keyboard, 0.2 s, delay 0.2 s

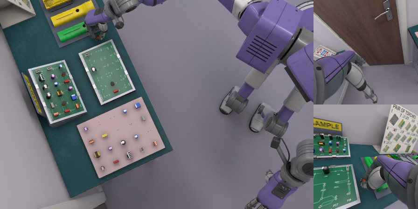R -199 1228 516, -7 95 -30, -98 -1 20, 2, tips 15 34 125, 16 58 126, 7 44 70, -10 41 62. L 311 1028 -33, 0 100 0, 53 0 85, 96, tips 15 12 123, 21 -106 124, 4 -106 125, -13 -107 122. Base. Camera 2048, 2 98 21, 100 -2 0

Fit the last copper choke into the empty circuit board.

R> r19 s1 k1 l3 x2
